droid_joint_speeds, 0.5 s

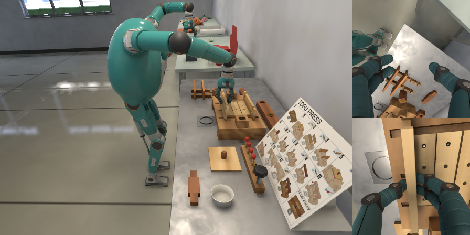R joints 88 68 -96 88 101 -67 37, 487 -321 866, -5 2 -100, 100 -3 -5, 6, tips 0 -12 145, 12 11 147, -12 11 146. L joints 77 102 -52 130 -69 92 80, 310 332 1067, 0 0 -100, 86 51 0, 60, tips 0 39 146, 12 -38 147, -12 -38 147. Torso joints 483. Base. Camera 290 -1419 1418, -6 86 -51, 100 4 -5

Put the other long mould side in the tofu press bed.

[-0.04, -0.06, 0.01, -0.10, 0.03, -0.01, -0.06, 1.00, 0.000, 0.000, 0.000, 0.000, 0.000, 0.000, 0.000, 0.000, 0.000, 0.00, 0.00, 0.00, 0.00, 0.00, 0.00, 0.00, 0.52, 0.000, 0.000, 0.000, 0.000, 0.000, 0.000, 0.000, 0.000, 0.000, 0.000, 0.000, 0.000, 0.000]
